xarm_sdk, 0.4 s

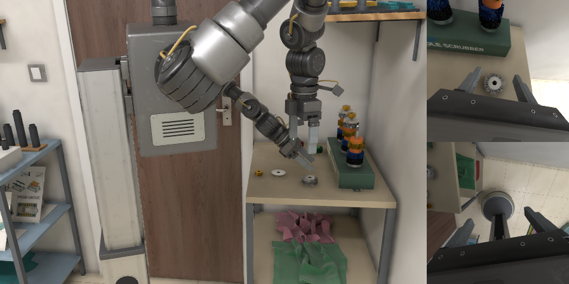R 377 -88 298, 0 0 -100, 0 -100 0, 110. L 554 226 79, 65 -36 -67, -48 -88 0, 69. Base. Camera -36 -998 670, 18 92 -35, 98 -20 -4
right.set_servo_cartesian([376.5, -88.5, 298.3, 180.0, 0.0, 0.0])
right.set_gripper_position(850)
left.set_servo_cartesian([554.0, 225.9, 78.7, 179.9, -48.0, -28.5])
left.set_gripper_position(535)
base.move(0.0, 0.0, 0.0)

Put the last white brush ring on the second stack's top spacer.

right.set_servo_cartesian([376.7, -88.5, 298.4, 180.0, 0.0, 0.0])
left.set_servo_cartesian([553.9, 224.9, 30.3, 179.9, -48.0, -28.6])
base.move(0.1, 0.0, 0.0)
